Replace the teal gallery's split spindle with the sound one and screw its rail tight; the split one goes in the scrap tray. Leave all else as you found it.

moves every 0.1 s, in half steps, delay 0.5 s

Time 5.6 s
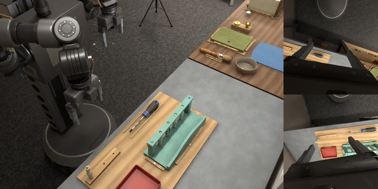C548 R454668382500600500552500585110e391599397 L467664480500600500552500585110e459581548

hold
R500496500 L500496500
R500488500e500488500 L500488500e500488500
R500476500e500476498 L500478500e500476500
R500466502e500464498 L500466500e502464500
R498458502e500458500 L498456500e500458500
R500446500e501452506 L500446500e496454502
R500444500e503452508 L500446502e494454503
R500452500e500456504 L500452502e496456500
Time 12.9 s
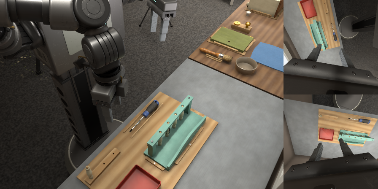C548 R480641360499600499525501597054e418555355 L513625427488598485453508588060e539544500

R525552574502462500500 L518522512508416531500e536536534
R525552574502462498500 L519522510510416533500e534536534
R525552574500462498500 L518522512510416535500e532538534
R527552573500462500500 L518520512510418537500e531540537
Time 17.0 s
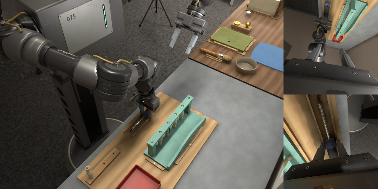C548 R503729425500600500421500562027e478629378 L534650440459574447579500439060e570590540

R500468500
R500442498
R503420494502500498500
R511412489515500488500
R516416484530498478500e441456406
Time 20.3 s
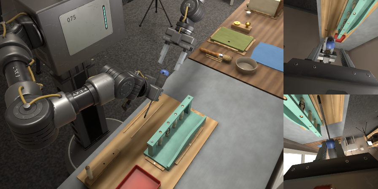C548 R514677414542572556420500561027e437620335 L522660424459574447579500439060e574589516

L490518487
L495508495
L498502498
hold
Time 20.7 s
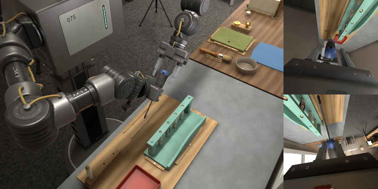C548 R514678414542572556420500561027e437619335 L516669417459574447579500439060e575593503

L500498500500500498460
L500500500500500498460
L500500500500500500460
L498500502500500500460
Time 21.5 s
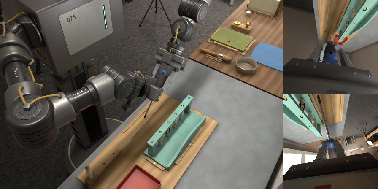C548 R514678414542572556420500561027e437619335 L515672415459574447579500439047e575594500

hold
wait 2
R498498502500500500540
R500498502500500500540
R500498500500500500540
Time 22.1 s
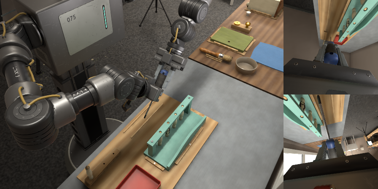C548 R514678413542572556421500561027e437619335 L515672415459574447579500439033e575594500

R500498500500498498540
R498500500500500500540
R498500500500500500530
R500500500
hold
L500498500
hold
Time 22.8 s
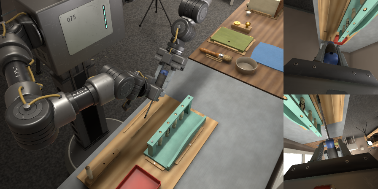C548 R514677414543571556420500560055e437619335 L515672415459574447579500439033e575594500

hold
hold
hold
hold
L502498502500506496500
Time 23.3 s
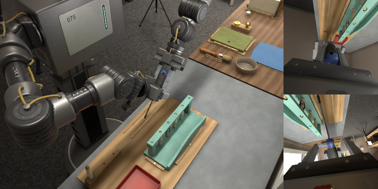C548 R514677414543571556420500560085e437620335 L515672415459574447579500439033e575594500

L509494505499512488500
L517490508499526476500
L525486511499540462500
L532480514498552452500e470430481
L534478516500560450500
L536478516502564451500
L536478516505564455500
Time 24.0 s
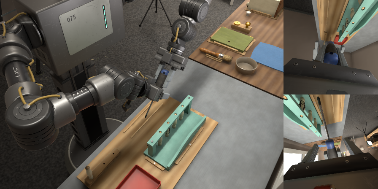C548 R514677414543571556420500560085e437620335 L516671416460575448577496436033e575593500

L538476518507566459500
L538476518512568462500e456442471
L538476516514568464500
L536476516514570466500e464464470
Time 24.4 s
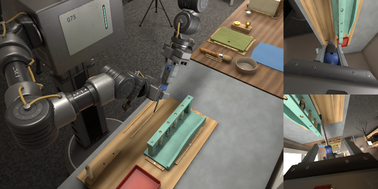C548 R514677414543571556420500560085e437620335 L523667419471588462538475411033e568578496

L536478516517572470500e470474467
L538482516519572476500e463472462
L538488512516576480500e474484469
L533496504509580489500e496504486
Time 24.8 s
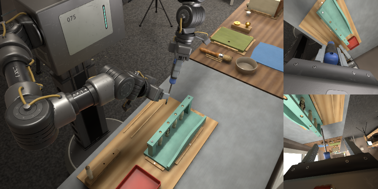C548 R514677414542571556420500560085e437620335 L532662423484597480484477404033e559566490

L530502500502582496500e506508497
L530506500500584500500e517516504
L530508498500582500500e516520502
L528512497500582500500
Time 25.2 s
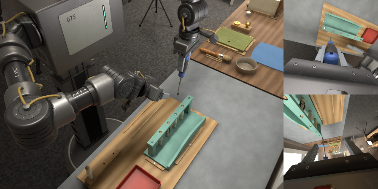C548 R514677414543571556420500560085e437620335 L539658426498600497434496425033e553561484

L520514498500562500500e514518500
L508514499500530500500e518522500
L502512500e514518498
L502510500
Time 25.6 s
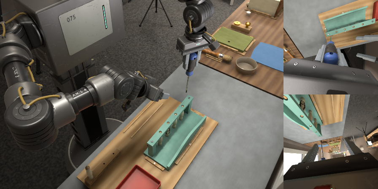C548 R514677414543571556420500560085e437620335 L546659426500600500403500475033e556564484

L500504500
hold
hold
hold
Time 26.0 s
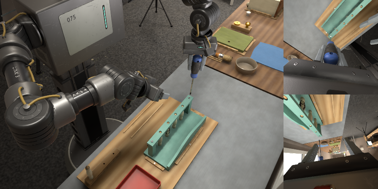C548 R514677413543571556420500560085e437619335 L549661426500600500401500510033e558567484

hold
hold
hold
R500500502 L500500502
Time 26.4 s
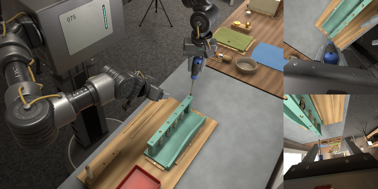C548 R514677413543571556420500560085e437620335 L549663426500600500401500510033e559569483

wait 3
L498508504500516500500
L497516506500532500500
L497516504500538500500
L498512502500536500500
L500514502500522500500
R500498500 L500516500500500500500
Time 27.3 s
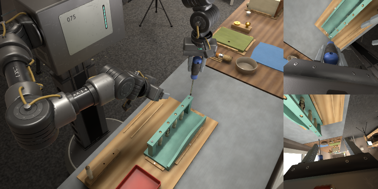C548 R514677414543571556420500560085e437620335 L550663426500600500401500511033e559569483

L500510502498456500500
L500506502498414500500e504508502
L500506500500394500500
L498506500500388500500
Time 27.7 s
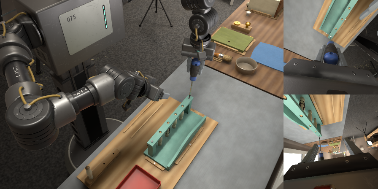C548 R514677414543571556420500560085e437620335 L549666427500600500406500534033e560570483

L500506500500388500500
L502504500500388502500
L502504500500388502500e508514499
L500504498500386500500
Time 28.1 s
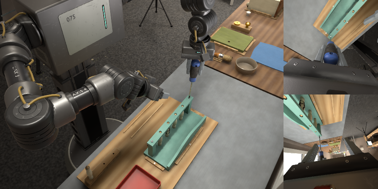C548 R514677414543571556420500560085e437619335 L549668427500600499400500507033e561572483

L500502500500388500500
L500502500500388500500e506512499
L500502500500390500500
L500502500500388500500
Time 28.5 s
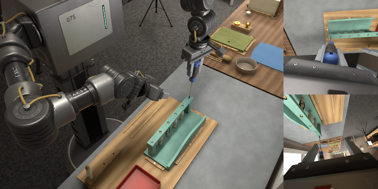C548 R514677414543571556420500560085e437619335 L549668427500600500433500426033e563575483

L500502500500388500500e506512499
L504502500500388502500
L500502500500390500500e506510499
L500502500500390500500e498496498
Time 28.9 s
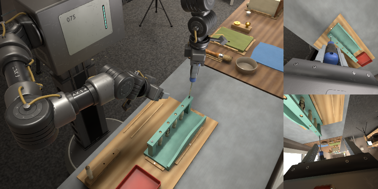C548 R514677414543571556420500560085e437619335 L549668427500600500508500400033e564578483

L500502502500388500500e494490499
L500504500500388500500
L500504502500390500500e504508500
L502504502500396502500
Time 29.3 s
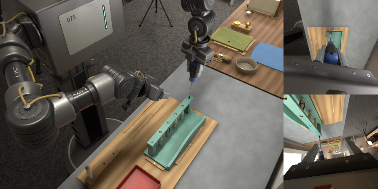C548 R514677414543571556420500560085e437619335 L549668427500600500577500437033e566580483

L502504502500434502500
L502504502500474502500
L502504502
hold
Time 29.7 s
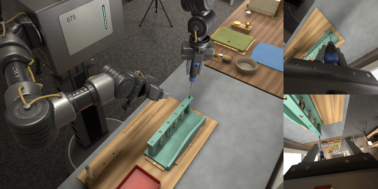C548 R514677414543571556420500560085e437620335 L549668427501600499600499502033e565579483

L500502500
L500494500
L500488496502508500500
L496488497502544498500e489482495
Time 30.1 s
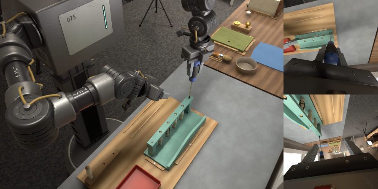C548 R514677414543571556420500560085e437619335 L549668427500600499587501550033e566581484

L496494500500584498500e490482497
L498496500500606500500
L498498502500610500500
L500500500500610500500e492486499
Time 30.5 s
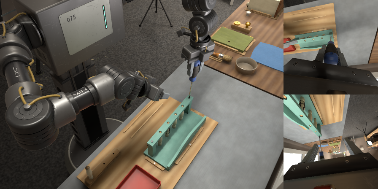C548 R514677414542571556420500560085e437619335 L549667427500600500588501548033e566580484

L498500500500610498500
L498498500500610498500
L500498502500608500500e494488501
L500498502500610500500
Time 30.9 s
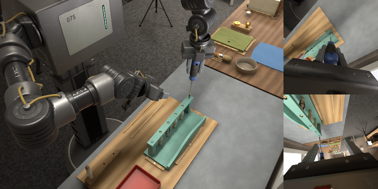C548 R514677414543571556420500560085e437619335 L549666427500600500600500491033e565578483

L500500500500610500500
L498500502500610498500e490488499
L498500502500608498500
L500498502500610500500
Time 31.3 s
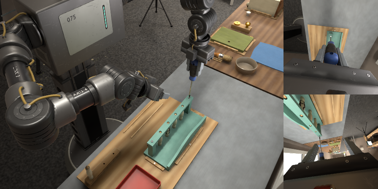C548 R514677414543571556420500560085e437619335 L548666427500600500563500422033e563575483

L500498502500610500500e492486499
L502500500500610500500
L500500500500610498500
L502498498500610500500
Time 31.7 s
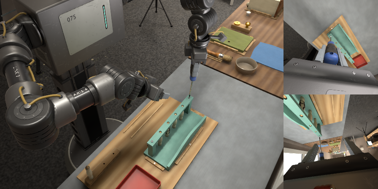C548 R514677414542571556420500560085e437620335 L549666427500600500479500402033e561572483

L502498500500610500500e502504504
L502498500500610500500
L502500502500608500500
L502498500500608500500
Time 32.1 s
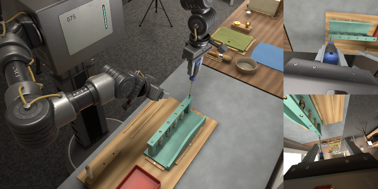C548 R514677414543571556420500560085e437619335 L549666427500600500415500448033e560570483

L500500500500610500500e504504500
L496500498500610498500
L500502498500604500500
L502508500500566500500
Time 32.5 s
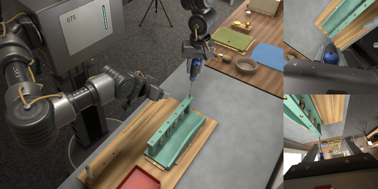C548 R514677414543571556420500560085e437620335 L549666427500600500401500515033e560570483

L500514500500516500500
L498512502500460500500
L500504500500414500500
L498504502498394500500e508512503
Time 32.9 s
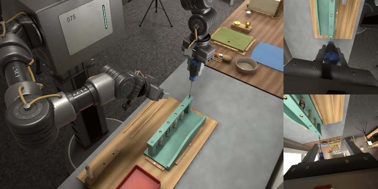C548 R514677414543571556420500560085e437619335 L549666427500600500442500582033e560570483

L498504502498390500500
L500504502498388502500
L500504498500388502500
L500504500500388502500e506512499
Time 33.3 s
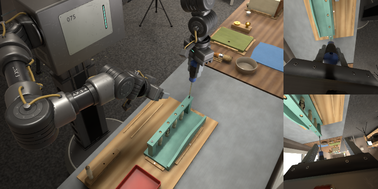C548 R514677414543571556420500560085e437619335 L549668427500600500433500574033e561572482

R500500500 L498504498500388500500
L498504502498388500500
L498504500498388500500
L500504500498390502500e506512501
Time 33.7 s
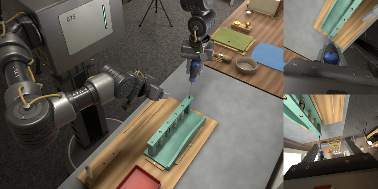C548 R514677414543571556420500560085e437619335 L549667427500600500401500514033e562573483

L500504498500388502500e500500498
L500504498500388502500
L498504498500388500500
L498504500498388500500e506512501
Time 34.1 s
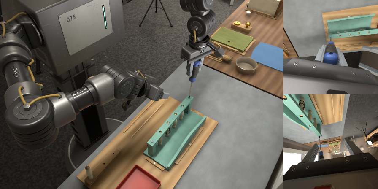C548 R514677414543571556420500560085e437620335 L549667427501600500421500439033e563576483

L502504500498388502500
L502504500498388502500
L502504498500388502500e506512499
L500504498500388500500e498496498
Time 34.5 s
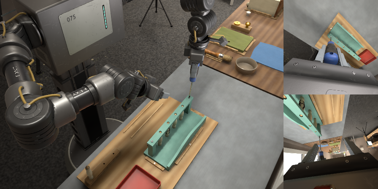C548 R514677414543571556420500560085e437619335 L549667427500600500489500401033e564577483

L500504498500388500500e496490498
L500504498500388500500
L502504502498388502500e504508502
L504504502498386502500
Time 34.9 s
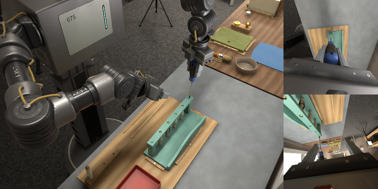C548 R514677414543571556420500560085e437620335 L549667427500600500571500429033e566580483

L502504502498396502500
L500504500500434500500
L500504500500472500500
hold
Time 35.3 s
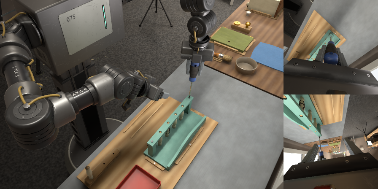C548 R514677414543571556420500560085e437619335 L549667427501600500600499492033e565579483

hold
hold
L500496500e494490499
L500488498500508500500e486474500
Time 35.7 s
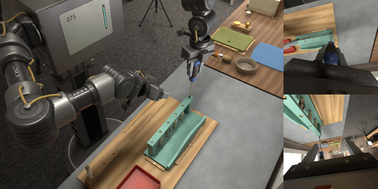C548 R514677414543571556420500560085e437619335 L549667427500600500587500549033e566581483

L500488498500544500500e482468500
L494494501500584498500e486476500
L494498503500606498500
L500498502500608500500
L502498502500610500500
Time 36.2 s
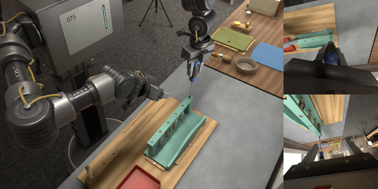C548 R514677414542571556420500560085e437619335 L549666427500600500588500548033e565578483

L502500502500608500500
L498500502500608498500
L496498500500610498500
L496498502500612498500e490486497
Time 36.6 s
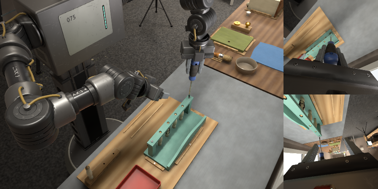C548 R514677414543571556420500560085e437620335 L548666427500600500600500491033e563575483

L500500500502610500500
L502500502500610500500
L502500500500608500500e492486501
L500500500500610498500
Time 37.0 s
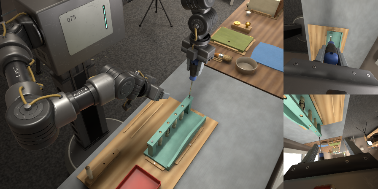C548 R514677414543571556420500560085e437619335 L549666427500600499564499423033e563574484

L500498500500610498500
L500498500500610500500
L502498502500610500500
L502500502500610500500
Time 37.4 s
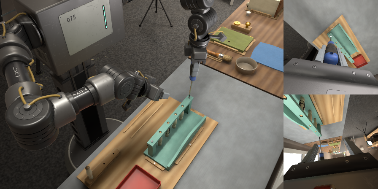C548 R514677414543571556420500560085e437619335 L549666427500600500478500402033e561571483

L502500500500610500500e508508503
L502498498500608500500
L502500500500608500500
L498498500500610498500
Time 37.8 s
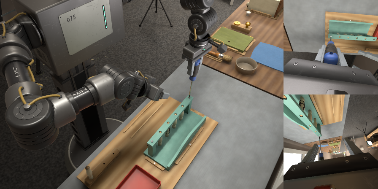C548 R514677414543571556420500560085e437620335 L549666427500600500415500448033e559569483

L496498500500610498500e502506502
L500498498500610500500
L502502500500604500500
L502508500500566500500
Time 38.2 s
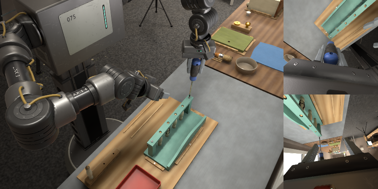C548 R514677414543571556420500560085e437619335 L549666427500600500401500515033e560570483

L500516502500518500500
L498512500500458500500
L498504500500414500500e508510499
L500504500500394502500
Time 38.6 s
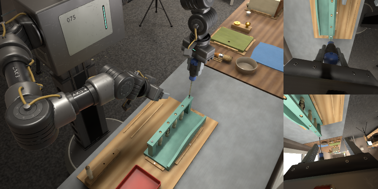C548 R514677414543571556420500560085e437620335 L549666427500600499449501586033e560570483

L500504502498390502500
L500504502498388502500e509512505
L500504502498388502500
L500504500500390502500
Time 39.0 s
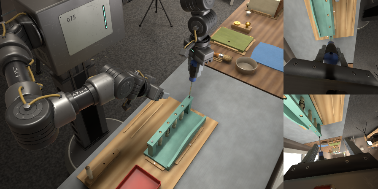C548 R514677414543571556420500560085e437620335 L549667427501600500440501580033e560571483

L496504500500388500500
L496504500500386500500e506512499
L500504498500386502500
L500504498500388502500e504508500
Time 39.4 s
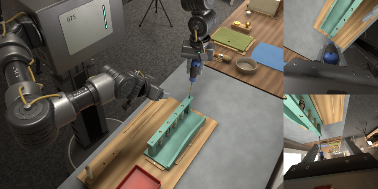C548 R514677414543571556420500560085e437620335 L549667427500600500401500514033e562573483

L496504500498390500500e502502500
L498504500498388500500
L500504498500388502500
L500504496500388502500e506512499
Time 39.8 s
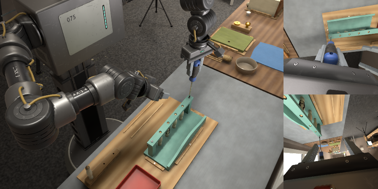C548 R514677414543571556420500560085e437620335 L549667427500600500428500431033e564577483

L500504498500388502500
L498504500498388500500
L498504500498388500500e504506502
L502504500498386502500e494490499
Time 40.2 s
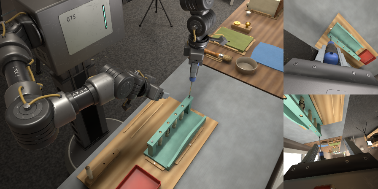C548 R514677414543571556420500560085e437619335 L549667427500600500499500400033e565578483

L502504496500388502500
L500504498500390500500
L500504498500390500500e506512499
L502504502498388502500
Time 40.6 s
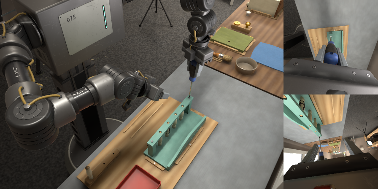C548 R514677414543571556420500560085e437619335 L548667427501600500571499430033e565579483

L502504502498394502500
L500506498500432500500e504508500
L500506500500472500500
hold
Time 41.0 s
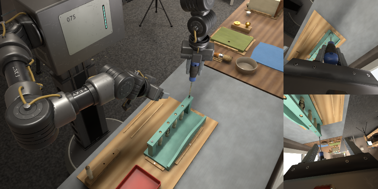C548 R514677414543571556420500560085e437620335 L548667427501600500600499492033e565579483

hold
L500496500e496490500
L502488500500506502500e488476503
L498488500500544500500e484470502
